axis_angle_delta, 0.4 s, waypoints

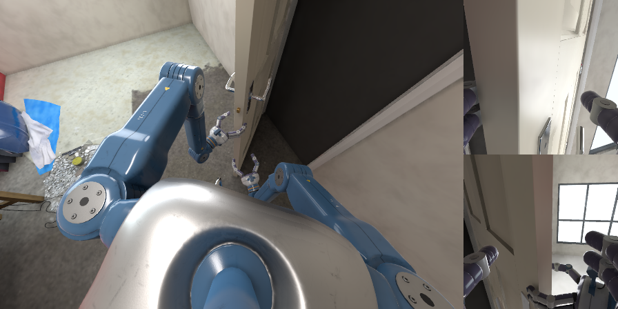R 446 59 702, 81 58 7, -58 82 -2, 90, tips 0 -54 146, 12 53 147, -12 53 147. L 558 143 873, 90 -44 3, 44 90 0, 86, tips 0 51 145, 12 -52 146, -12 -52 146. Camera 135 19 1485, 37 13 -92, 31 -95 -1

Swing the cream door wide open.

right position: 0.0 0.0 0.0; rotation: 0.77 -0.50 0.40 0.1; gripper: 9.0; thumb: 0.0 0.0 0.0; index: 0.0 -0.1 0.0; middle: 0.0 0.0 0.0
left position: 0.1 7.5 0.0; rotation: -0.35 -0.39 0.85 3.1; gripper: 8.3; thumb: 0.0 0.0 0.0; index: 0.0 0.2 0.0; middle: 0.0 0.2 0.0
